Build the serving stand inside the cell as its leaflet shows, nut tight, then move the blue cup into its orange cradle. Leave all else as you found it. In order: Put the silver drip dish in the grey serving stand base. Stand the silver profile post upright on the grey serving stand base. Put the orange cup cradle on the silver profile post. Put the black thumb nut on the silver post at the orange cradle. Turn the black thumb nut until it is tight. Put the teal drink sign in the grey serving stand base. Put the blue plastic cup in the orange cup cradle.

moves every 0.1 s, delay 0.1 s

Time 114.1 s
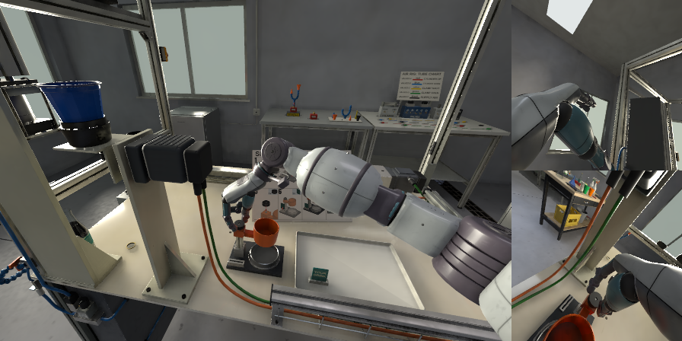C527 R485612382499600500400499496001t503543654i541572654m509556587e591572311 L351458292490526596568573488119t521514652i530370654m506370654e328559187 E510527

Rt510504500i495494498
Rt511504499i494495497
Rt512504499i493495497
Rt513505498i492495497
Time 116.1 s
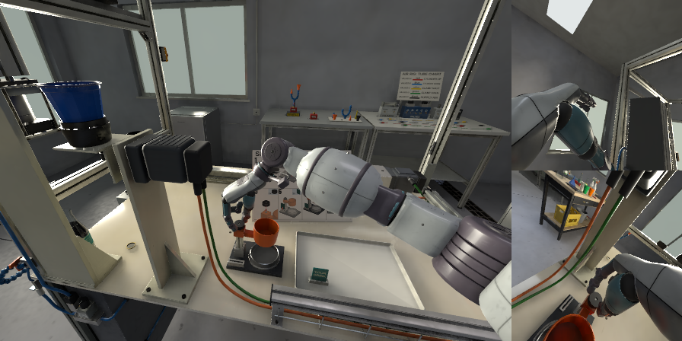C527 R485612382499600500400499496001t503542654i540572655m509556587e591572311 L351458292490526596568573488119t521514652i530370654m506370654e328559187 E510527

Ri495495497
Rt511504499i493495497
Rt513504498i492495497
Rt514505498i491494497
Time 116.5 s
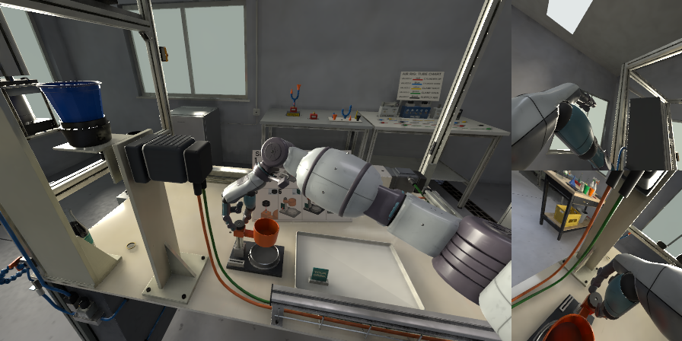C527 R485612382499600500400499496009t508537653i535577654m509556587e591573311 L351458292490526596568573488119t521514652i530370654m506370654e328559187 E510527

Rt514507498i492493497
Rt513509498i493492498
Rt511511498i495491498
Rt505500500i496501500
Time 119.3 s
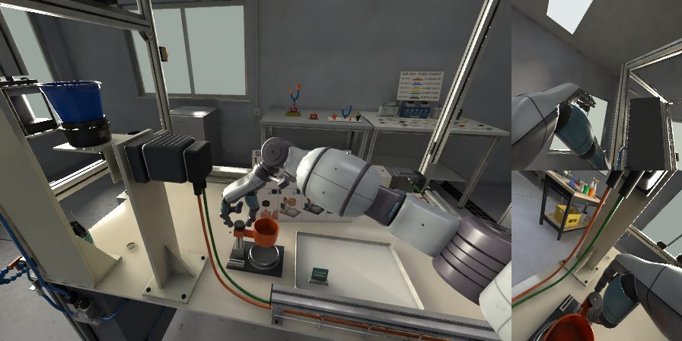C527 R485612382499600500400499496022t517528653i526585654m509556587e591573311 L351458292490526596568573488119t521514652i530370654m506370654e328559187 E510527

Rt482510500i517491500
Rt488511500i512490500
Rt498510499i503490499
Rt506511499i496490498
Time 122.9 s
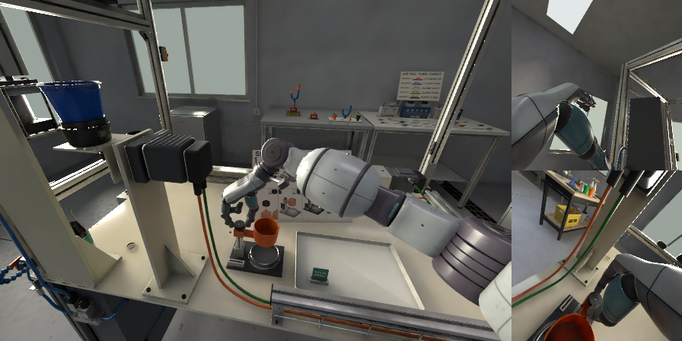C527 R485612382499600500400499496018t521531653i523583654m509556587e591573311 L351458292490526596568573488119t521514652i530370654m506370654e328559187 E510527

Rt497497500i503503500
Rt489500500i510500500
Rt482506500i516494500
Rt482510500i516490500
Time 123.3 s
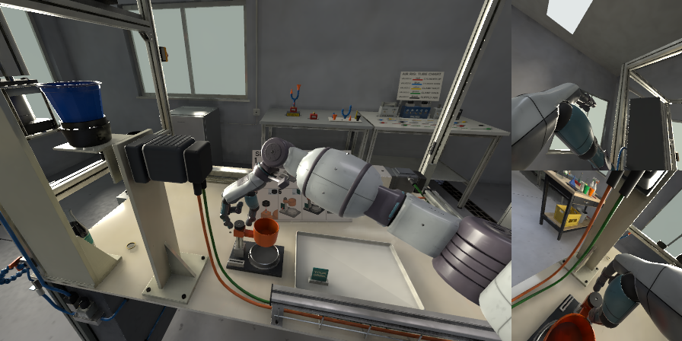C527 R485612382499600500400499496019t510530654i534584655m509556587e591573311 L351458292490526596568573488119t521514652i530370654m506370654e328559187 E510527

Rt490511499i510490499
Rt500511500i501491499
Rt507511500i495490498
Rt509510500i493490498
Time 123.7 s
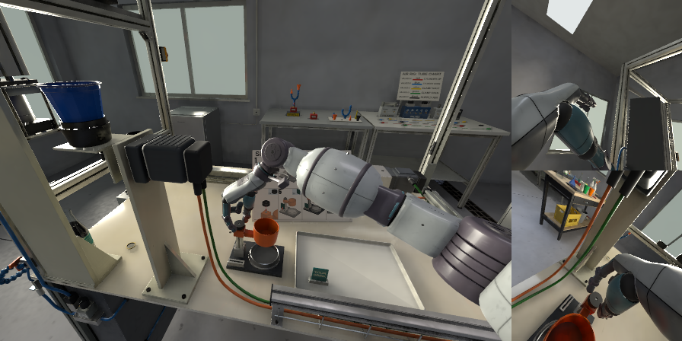C527 R485612382499600500400499496002t502542654i542573654m509556587e591573311 L351458292490526596568573488119t521514652i530370654m506370654e328559187 E510527

Rt510506500i495493498
Rt510505500i494493498
Rt511504499i493494497
Rt512505499i492495497
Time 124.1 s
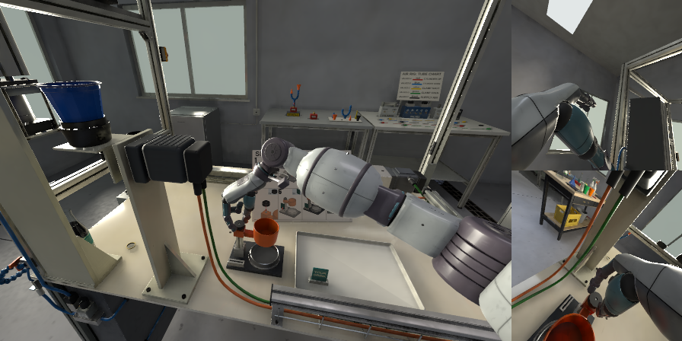C527 R485612381499600500400499496005t505539654i538574655m509556587e591573311 L351458292490526596568573488119t521514652i530370654m506370654e328559187 E510527

Rt514505498i492495497
Rt514507498i492494497
Rt513508497i492492497
Rt511510497i494491497
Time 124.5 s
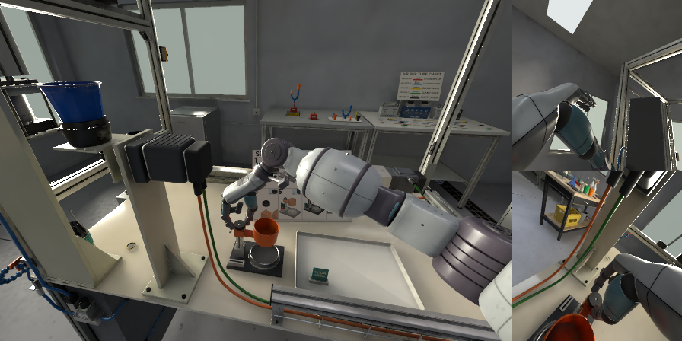C527 R485612381499600500400499496014t516533654i528580655m509556587e591573311 L351458292490526596568573488119t521514652i530370654m506370654e328559187 E510527

Rt509511497
Rt503499500i498502500
Rt501496500i499505500
Rt499496500i501505500
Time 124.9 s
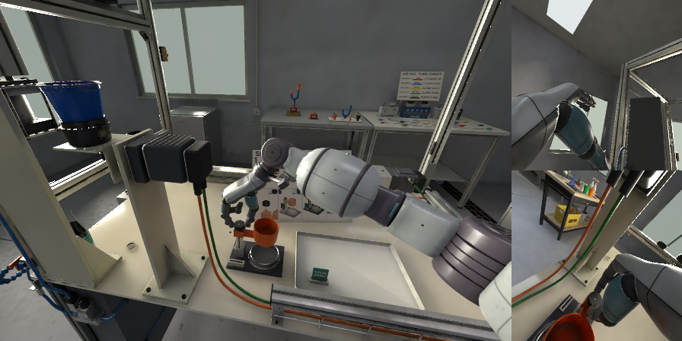C527 R485612382499600500400499496018t521531654i523583654m509556587e591573311 L351458292490526596568573488119t521514652i530370654m506370654e328559187 E510527

Rt493498500i507502500
Rt485503500i514497500
Rt481509500i517492500
Rt486511500i513490500
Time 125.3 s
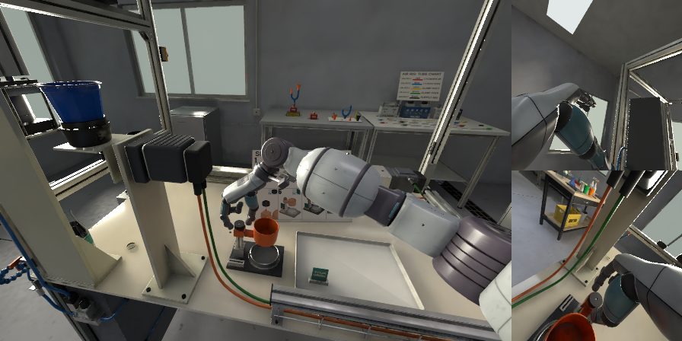C527 R485612381499600500400499496016t506532654i538582655m509556587e592573311 L351458292490526596568573488119t521514652i530370654m506370654e328559187 E510527

Rt496511499i505490499
Rt505511499i497490498
Rt509511499i493489497
Rt510506500i494492498
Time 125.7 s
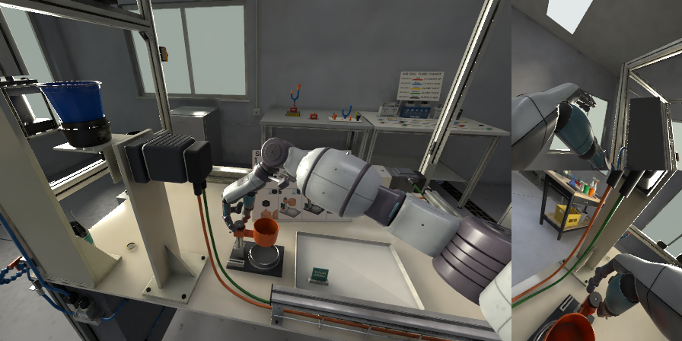C527 R485612382499600500400499496001t502542653i542572654m509556587e591573311 L351458292490526596568573488119t521514652i530370654m506370654e328559187 E510527

Rt509505500i494493498
Rt511504500i494494498
Rt511505499i492494497
Rt513505499i492495497
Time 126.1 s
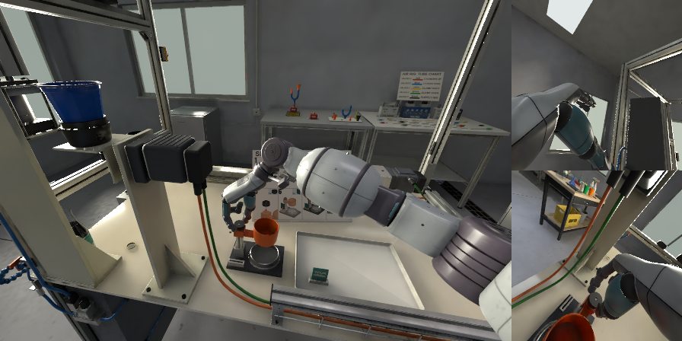C527 R485612382499600500400499496007t507538654i538575655m509556587e591573311 L351458292490526596568573488119t521514652i530370654m506370654e328559187 E510527

Rt513506498i491494497
Rt513508498i492493497
Rt512509497i493492497
Rt510510497i495491497
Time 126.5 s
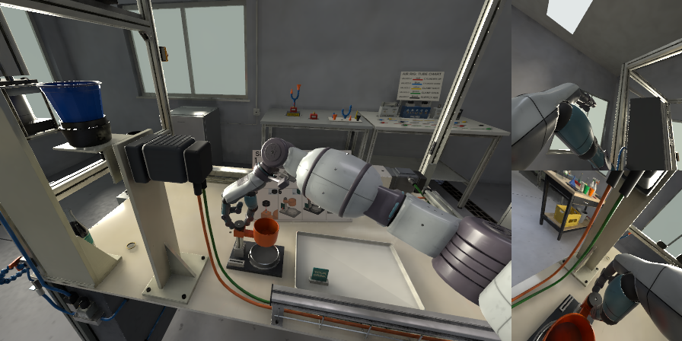C527 R485612382499600500400499496014t517533654i527580655m509556587e591573311 L351458292490526596568573488119t521514652i530370654m506370654e328559187 E510527

Rt504499500i496501500
Rt502497500i499504500
Rt500496500i500505500
Rt496497500i505503500
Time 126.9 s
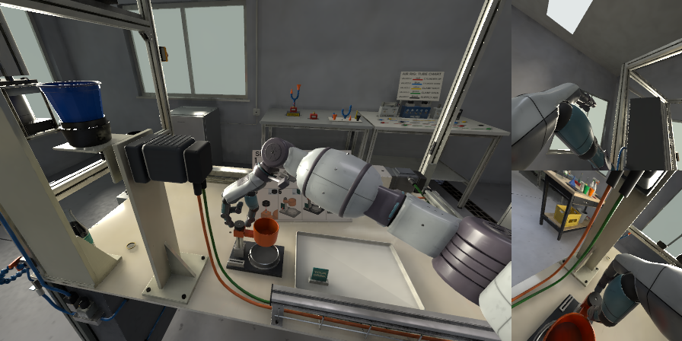C527 R485612382499600500400499496019t521530654i523584654m509556587e591573311 L351458292490526596568573488119t521514652i530370654m506370654e328559187 E510527

Rt488501500i512499500
Rt482507500i517493500
Rt483510500i515490500
Rt492510499i508491499
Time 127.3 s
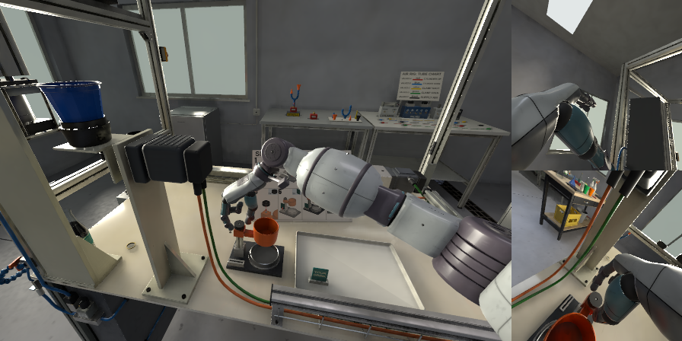C527 R485612381499600500400499496013t503534654i541579655m509556587e592573311 L351458292490526596568573488119t521514652i530370654m506370654e328559187 E510527

Rt501511500i499491499
Rt508511500i494489498
Rt509510500i494490498
Rt510506500i495493498
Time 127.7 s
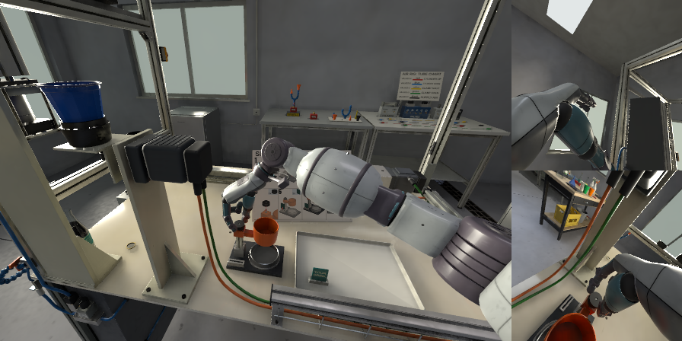C527 R485612382499600500400499496002t503542654i541573655m509556587e591573311 L351458292490526596568573488119t521514652i530370654m506370654e328559187 E510527

R500501500t510504500i494494498
Rt511504499i493494497
Rt512505499i492495497
Rt513506498i492495497
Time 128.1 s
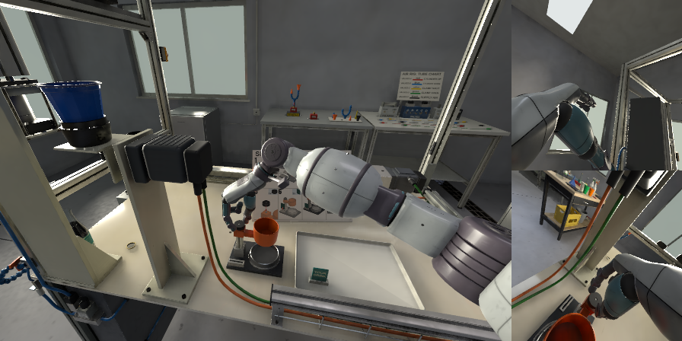C527 R485612381499600500400499496008t508537654i536576655m509556587e591573311 L351458292490526596568573488119t521514652i530370654m506370654e328559187 E510527

Rt513507498i491494497
Rt513508497i492492497
Rt511510497i494491497
Rt509511497
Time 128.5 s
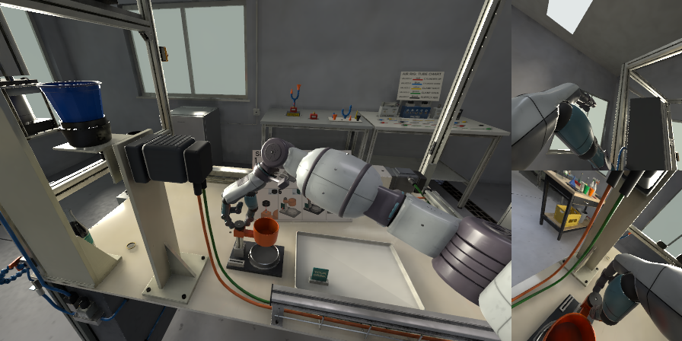C527 R485612382499600500400499496015t519533654i525580654m509556587e591573311 L351458292490526596568573488119t521514652i530370654m506370654e328559187 E510527

Rt503498500i498503500
Rt501496500i500506500
Rt498496500i502505500
Rt491499500i508501500
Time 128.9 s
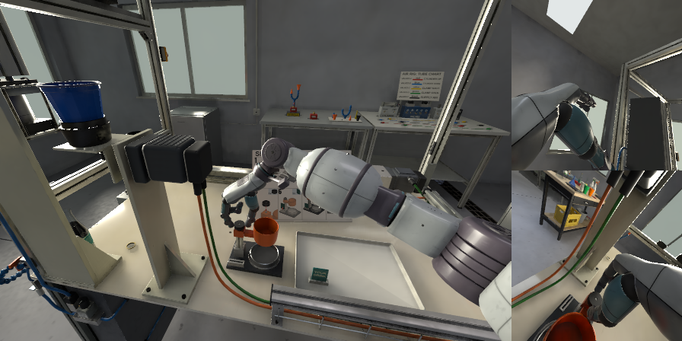C527 R485612382499600500400499496021t521529654i524585654m509556587e591573311 L351458292490526596568573488119t521514652i530370654m506370654e328559187 E510527

Rt484504500i515495500
Rt482509500i517491500
Rt488511500i512490500
Rt498511499i503491499
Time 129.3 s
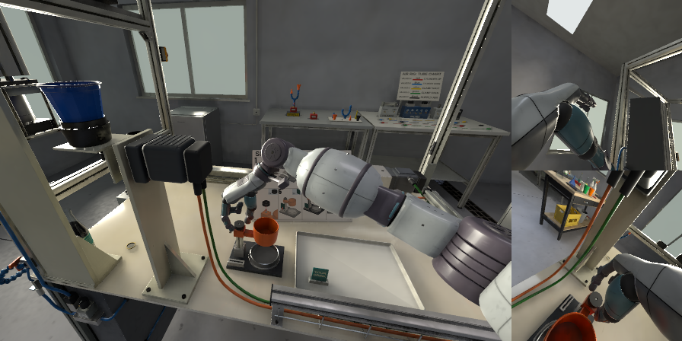C527 R485612381499600500400499496010t501536654i543577655m509556587e592573311 L351458292490526596568573488119t521514652i530370654m506370654e328559187 E510527

Rt506511499i496490498
Rt509511499i493489497
Rt509505500i494492498
Rt509504500i494494498
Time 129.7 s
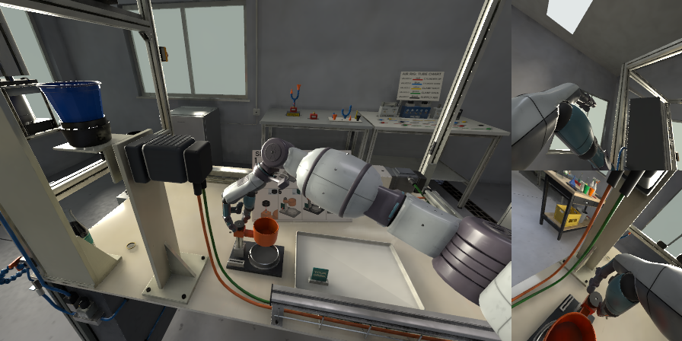C527 R485612381499600500400499496002t503542653i541573654m509556587e591573311 L351458292490526596568573488119t521514652i530370654m506370654e328559187 E510527

Rt510504500i493494498
Rt511505499i492495497
Rt512505498i492495497
Rt513506498i492494497
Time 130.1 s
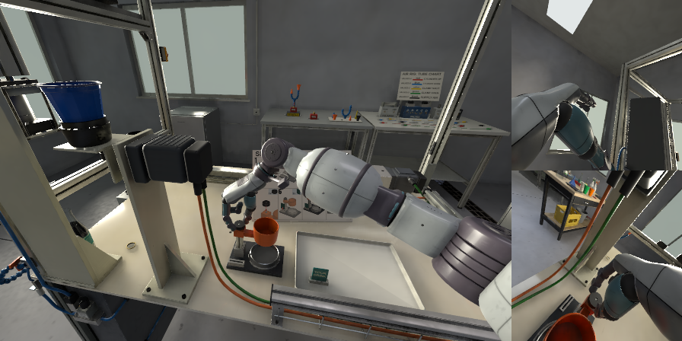C527 R485612381499600500400499496010t509536654i534577655m509556587e591573311 L351458292490526596568573488119t521514652i530370654m506370654e328559187 E510527

Rt514508498i493493497
Rt513509498i494492498
Ri495491497
Rt505499500i496502500
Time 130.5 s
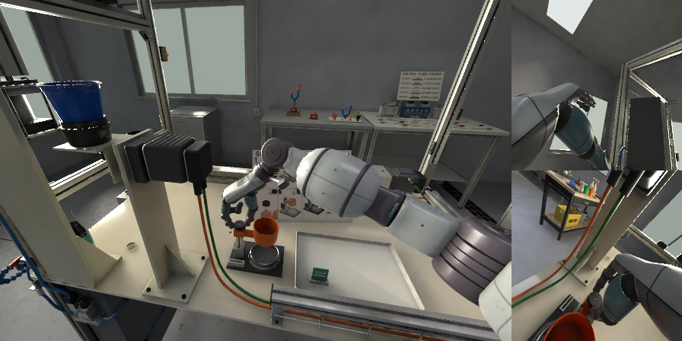C527 R485612382499600500400499496015t518533654i525580655m509556587e591573311 L351458292490526596568573488119t521514652i530370654m506370654e328559187 E510527

R500499500500501499500t503496500i498505500
Rt502495500i500505500
R500500500t495498500i506502500
Rt487502500i513498500
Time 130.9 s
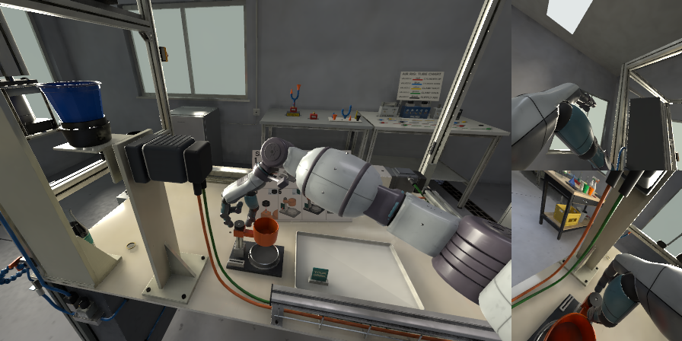C527 R485612382500600500400500497022t519529654i525585655m509556587e591572311 L351458292490526596568573488119t521514652i530370654m506370654e328559187 E510527

Rt482508500i517492500
Rt484510499i514490499
Rt493510499i506491499
Rt503511500i498491499
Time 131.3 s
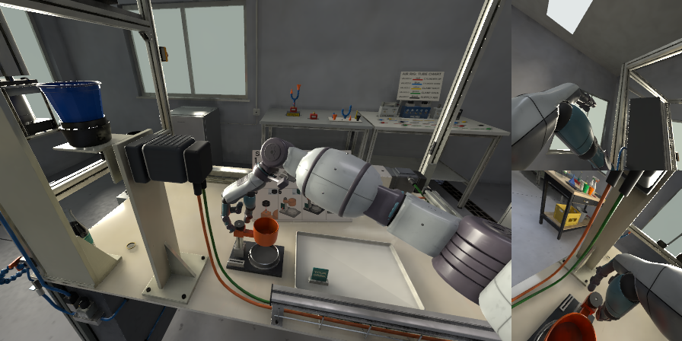C527 R485612382500600500400500497007t500538653i543575654m509556587e591572311 L351458292490526596568573488119t521514652i530370654m506370654e328559187 E510527

Rt509511500i494489498
Rt510507500i494492498
Rt510506500i495493498
Rt510505500i494494498
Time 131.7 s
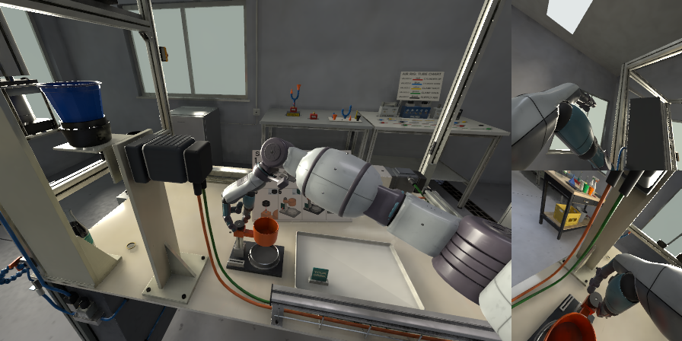C527 R485612382500600500400500497003t503541654i540573655m509556587e591572311 L351458292490526596568573488119t521514652i530370654m506370654e328559187 E510527

Rt511505499i493494497
Rt513505499i492495497
Rt515505499i492495497
Rt516506498i492494497
